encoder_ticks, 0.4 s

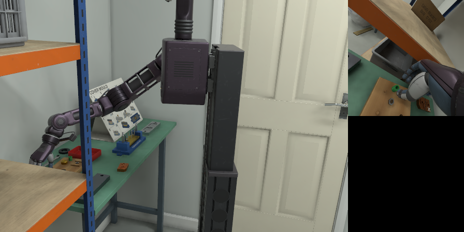R joints 49 2 -61 51 62 -49 -33, 545 97 75, 0 0 -100, 41 91 0, 28, tips 13 19 104, 18 59 105, 3 60 105, -10 60 103, -23 62 92. Torso joints 797. Base. Camera 63 1199 663, 1 -96 -30, -100 -2 4
2603,2072,1355,2623,2753,1494,1672,28,13,19,104,18,59,105,3,60,105,-10,60,103,-23,62,92,797,0,0,2048

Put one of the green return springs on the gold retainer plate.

2594,2056,1360,2576,2764,1517,1634,29,12,19,104,17,59,105,3,59,105,-10,60,103,-23,61,92,797,0,0,2048
